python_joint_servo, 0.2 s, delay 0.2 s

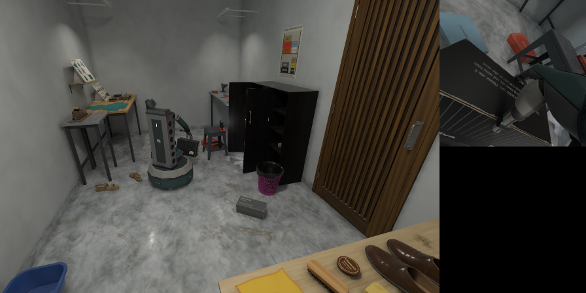R joints 3 2 133 18 0, 460 -3 380, -18 1 -98, 98 -4 -18, 96, tips 15 -16 121, 21 109 123, 4 108 126. Torso joints 7. Base. Camera -1804 -1447 1460, 84 36 -41, 39 -92 0
arm.servo_j([0.046, 0.027, 2.328, 0.316, -0.003])
arm.gripper.move(0.096)
arm.move_thumb(0.015, -0.016, 0.121)
arm.move_index(0.021, 0.109, 0.123)
arm.move_middle(0.004, 0.108, 0.126)
torso.move(0.007)
base.move(0.000, 0.000, 0.000)

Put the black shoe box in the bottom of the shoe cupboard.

arm.servo_j([0.048, 0.026, 2.326, 0.320, -0.004])
arm.gripper.move(0.094)
arm.move_thumb(0.012, 0.012, 0.124)
arm.move_index(0.020, 0.077, 0.129)
arm.move_middle(0.005, 0.084, 0.127)
base.move(0.053, -0.007, -0.261)
